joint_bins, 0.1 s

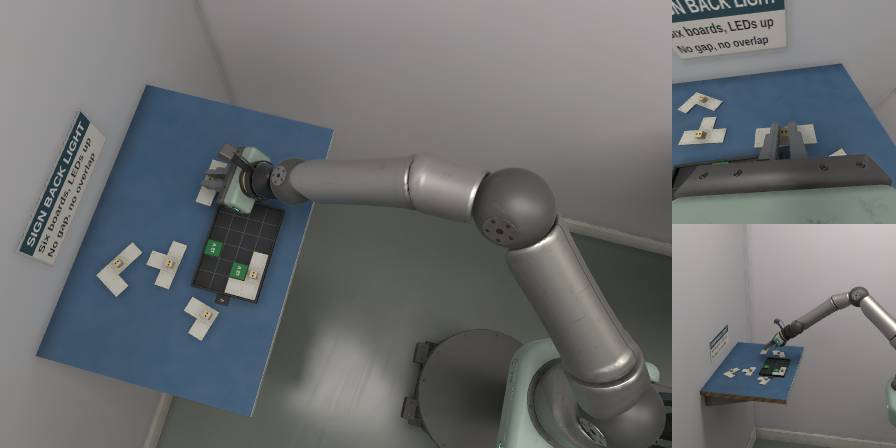R joints 39 52 29 83 50 -1 101, 782 -227 1022, 80 -4 -60, -5 -100 1, 12. Torso joints 587. Base. Camera 457 66 1983, 7 -27 -96, -97 -26 0

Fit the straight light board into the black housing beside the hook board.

134 127 139 138 124 120 127 0 128 128 128 128
